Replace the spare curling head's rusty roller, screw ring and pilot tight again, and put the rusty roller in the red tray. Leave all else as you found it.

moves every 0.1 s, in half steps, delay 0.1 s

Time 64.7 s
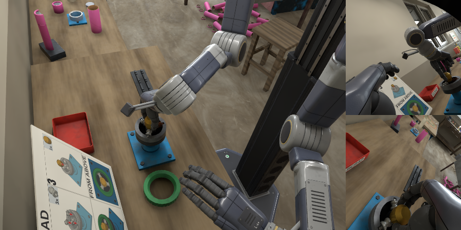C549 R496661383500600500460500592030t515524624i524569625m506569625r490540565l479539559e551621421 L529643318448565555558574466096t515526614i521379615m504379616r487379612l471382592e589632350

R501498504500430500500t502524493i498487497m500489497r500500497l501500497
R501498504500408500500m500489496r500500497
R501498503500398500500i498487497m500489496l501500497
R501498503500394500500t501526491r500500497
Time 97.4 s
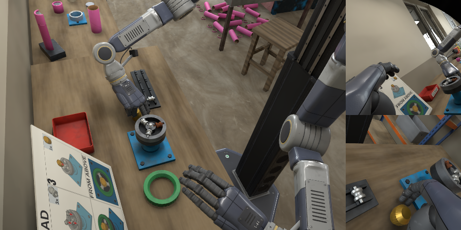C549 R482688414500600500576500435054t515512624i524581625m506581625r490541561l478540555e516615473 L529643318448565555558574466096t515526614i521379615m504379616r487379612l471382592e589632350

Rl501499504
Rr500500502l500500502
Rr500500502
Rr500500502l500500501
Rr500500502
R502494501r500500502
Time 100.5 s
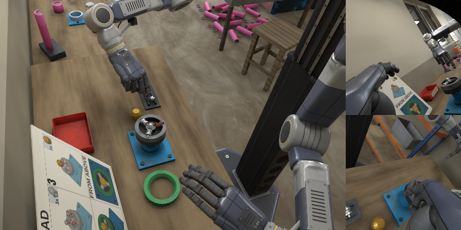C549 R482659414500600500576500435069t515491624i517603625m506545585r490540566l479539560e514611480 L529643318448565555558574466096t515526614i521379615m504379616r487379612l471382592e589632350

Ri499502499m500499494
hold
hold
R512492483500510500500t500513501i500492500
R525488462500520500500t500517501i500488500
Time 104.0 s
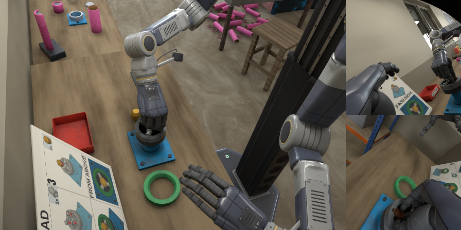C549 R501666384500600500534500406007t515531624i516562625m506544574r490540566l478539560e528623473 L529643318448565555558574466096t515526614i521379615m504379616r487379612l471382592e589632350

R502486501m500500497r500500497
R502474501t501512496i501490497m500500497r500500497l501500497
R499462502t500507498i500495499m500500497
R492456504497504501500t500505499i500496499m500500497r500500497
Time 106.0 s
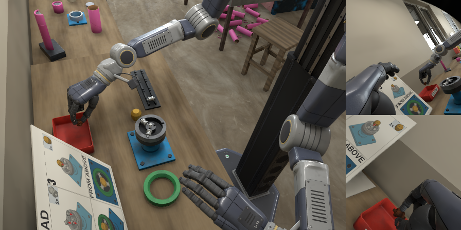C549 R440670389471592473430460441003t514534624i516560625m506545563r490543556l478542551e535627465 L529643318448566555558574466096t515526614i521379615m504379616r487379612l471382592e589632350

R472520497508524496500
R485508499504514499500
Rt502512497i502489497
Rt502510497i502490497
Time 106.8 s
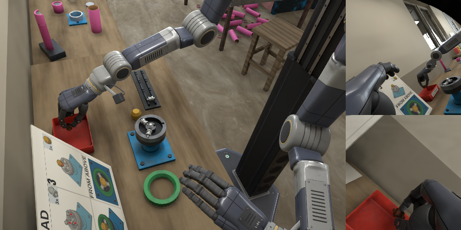C549 R433675389470594483418466454004t515534625i516561626m506545563r490543556l478542551e533627454 L529643318448565555558574466096t515526614i521379615m504379616r487379612l471382592e589632350

R494530498508500482500
R492544497515498473500
R494550498520498467500t501507498i501493498l500499501
R496544501515500473500t501508497i501491497m500501499r500501499l500499500
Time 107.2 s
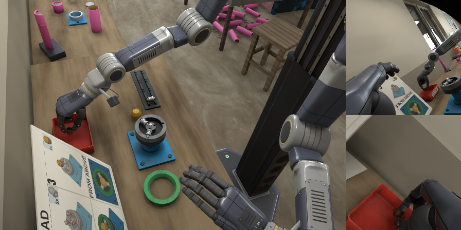C549 R432681388481598489415479452004t515534625i516561626m506544565r490542558l479542552e526623452 L529643318448565555558574466096t515526614i521379615m504379616r487379612l471382592e589632350

R500532500508502488500t501510497i501490497l500500499
R504520501t501511496i501489496
R503506503500500500500t501510497i501491497m500500499r500501499
Rt501506498i501494498r500500499
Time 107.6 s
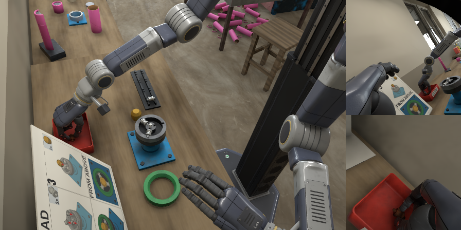C549 R432689388494600497413493451004t515534624i515561625m506545564r490543557l478541551e519618447 L528643318448565555558574466096t515526614i521379615m504379616r487379612l471382592e589632350

Rm500500501r500499500l500500501
Rr500499501
Rt500503499i500497499m500500501
Rt500501500i500501500m500500499r500501500l500500499
Rt500499500i500502500r500501499
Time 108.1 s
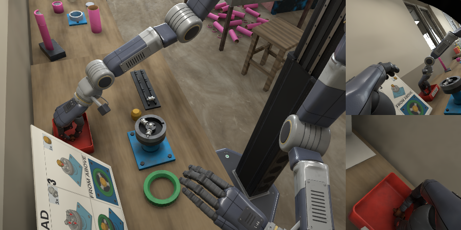C549 R432689388494600497413493451005t515533624i515561625m506545564r490542557l478541552e519618447 L529643318448565555558574466096t515526614i521379615m504379616r487379612l471382592e589632350

Rt500497500i500503500
Rt500496500i500504500
Rt500493500i500506500m500500502r500499502l501499502
Rt500493500i500504500m500497504r500500504l501499503
Rt500493500m500498508r500499505l501497504
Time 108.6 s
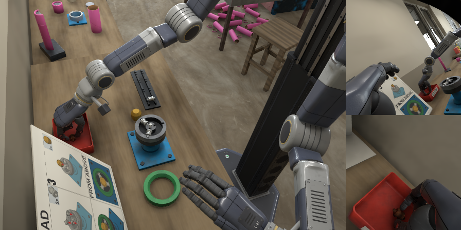C549 R432689388494600497413493451011t515530624i516566625m506545563r490543557l478541551e519618447 L529643318448565555558574466096t515526614i521379615m504379616r487379612l471382592e589632350

Rm500499507r500499503l501499505
Rt500497500m500501506r500497504l500500503
Rr500498504l500500502
Rl500500502
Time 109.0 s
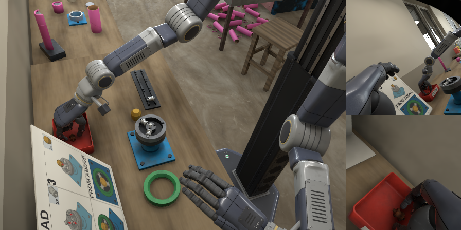C549 R432689388494600497413493451017t515524624i516568625m507543572r490541562l479539557e519618447 L529643318448565555558574466096t515526614i521379615m504379616r487379612l471382592e589632350

Rm500500501
Rr500500502
Rt500500501m500500501l500500501
hold
R501486503t500501501
R501466503
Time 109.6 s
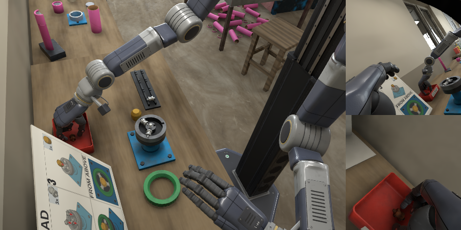C549 R432689388494600497413493451017t515523625i516568625m507543574r490540566l478539559e519618447 L529643318448565555558574466096t515526614i521379615m504379616r487379612l471382592e589632350

R502442501
R502422501t500501499
R508414507500496500500
R522416516501488498500
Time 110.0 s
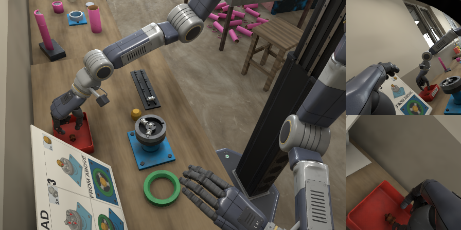C549 R432678388494600497413493451017t515524625i516568625m507543574r490540566l478539559e521620450 L529643318448565555558574466096t515526614i521379615m504379616r487379612l471382592e589632350

R542440531501474498500
R566474550503456499500
R581496559503446499500
R585502560503444499500
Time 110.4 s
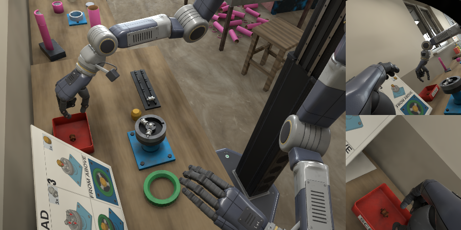C549 R441666395495600497424494435016t515525624i516568625m507543574r490540566l478539559e527624457 L529643318448565555558574466096t515526614i521379615m504379616r487379612l471382592e589632350

R585504560503444497500
R585504560503442497500
R585504560503442497500
R585506562503444497500
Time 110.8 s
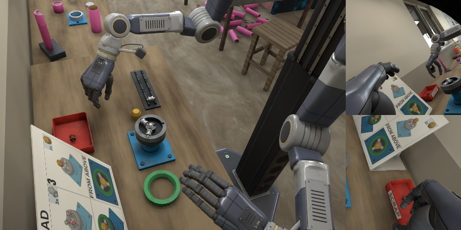C549 R459666408496600497457496410016t515525624i516568625m507543574r490540566l478539559e539629464 L529643318448565555558574466096t515526614i521379615m504379616r487379612l471382592e589632350

R586506563503444497500
R587504561503444497500
R585504560503444497500
R585506562503444497500
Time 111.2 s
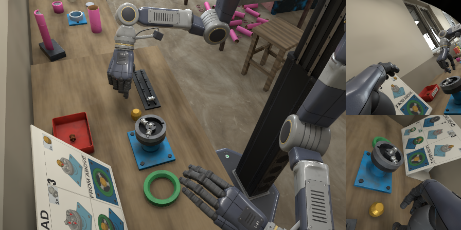C549 R477667421498600498497498400016t515525624i516568625m507543574r490540566l478539559e548631466 L529643318448565555558574466096t515526614i521379615m504379616r487379612l471382592e589632350

R571516551503452497500
R551532536501466496500
R529540520501480498500
R514542509
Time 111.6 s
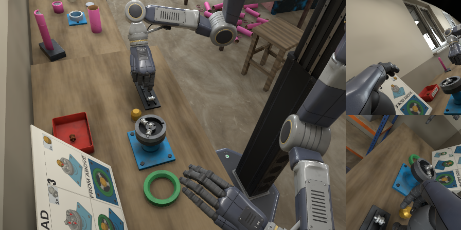C549 R492670432499600499530500405016t515525624i516568625m507543574r490540566l478539559e554632465 L529643318448565555558574466096t515526614i521379615m504379616r487379612l471382592e589632350

R503530503
hold
hold
R502502501
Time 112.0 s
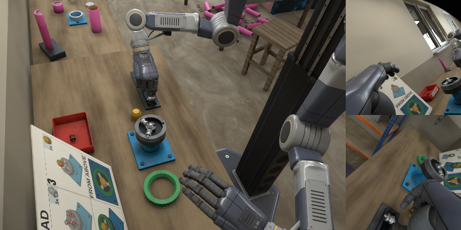C549 R493677433500600500534500406016t515525624i516568625m507543574r490540566l478539559e556632464 L528643318448565555558574466096t515526614i521379615m504379616r487379612l471382592e589632350

R502516501
R502532501
R502534501
R502530501
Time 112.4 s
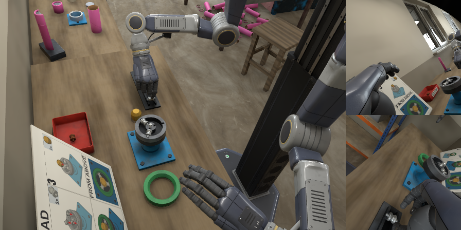C549 R493680433500600500533500406016t515525624i516568625m507543574r490540566l478539559e556632464 L529643318448565555558574466096t515526614i521379615m504379616r487379612l471382592e589632350

R502526501
R502522501
R502514501
hold
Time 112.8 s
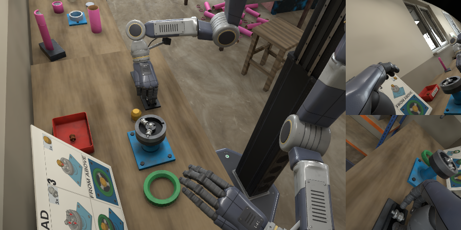C549 R494686433500600500533500406016t515525624i516568625m507543574r490540566l478539559e556632464 L529643318448565555558574466096t515526614i521379615m504379616r487379612l471382592e589632350

hold
hold
Rt500504500i499496500
hold
Rt500504500i500496500
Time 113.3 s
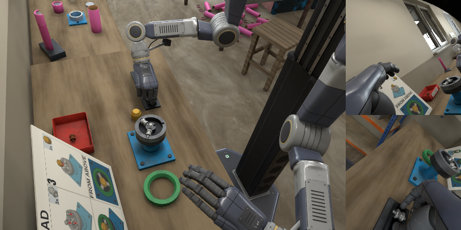C549 R494687433500600500533500406014t515526624i515567625m507543574r490540566l478539559e556632464 L529643318448565555558574466096t515526614i521379615m504379616r487379612l471382592e589632350

Rt500504500i501495500
hold
Rt500503500i500496500
Rt500503500i500495500
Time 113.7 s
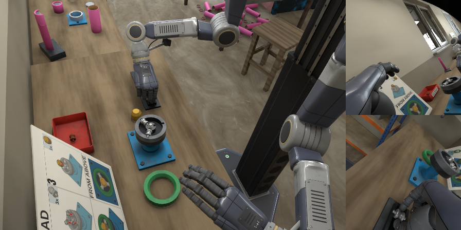C549 R494687433500600500533500406007t515531624i516562625m507543574r490540566l478539559e556632464 L529643318448565555558574466096t515526614i521379615m504379616r487379612l471382592e589632350

Rt500504500
Rt499500500i500499500
Rt500504498i501495498m500500499r500501499
Rt500507498i501493497m500500497r500500497l501500497
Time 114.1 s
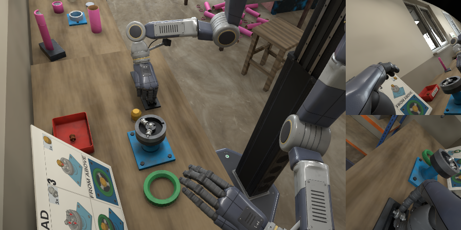C549 R494687433500600500533500406005t515532625i516560626m507543574r490540566l478539559e556632464 L529643318448565555558574466096t515526614i521379615m504379616r487379612l471382592e589632350

hold
R501492503t501509498i501493498m500500497r500500497
R501480503m500500497r500500497l501501498
R502468501i501492498m500500497r500500497l501501498
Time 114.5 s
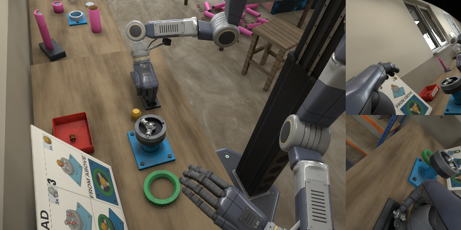C549 R494686433500600500533500406003t515533624i516559625m507544571r490540563l479539556e556632464 L529643318448565555558574466096t515526614i521379615m504379616r487379612l471382592e589632350

R502458501m500500497r500500497l500501498
R502444501501498498500m500500497r500500497l500500498
R502426501
R503414499t501510497i502491497m500500497r500501497l500501498e483498513
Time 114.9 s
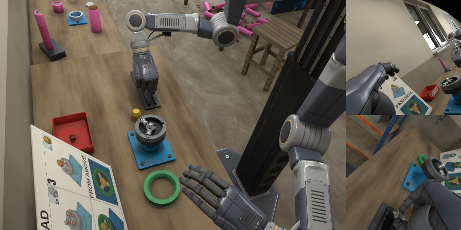C549 R494675433500600500534500406003t515533624i516558625m507544567r491540560l479540554e556632464 L529643318448565555558574466096t515526614i521379615m504379616r487379612l471382592e589632350

R502406494m500500497
R506420477t501512496i502489496l500501498
R511450442t501513496i501488495m500501498r499501499l500501499
R516476415i501487495
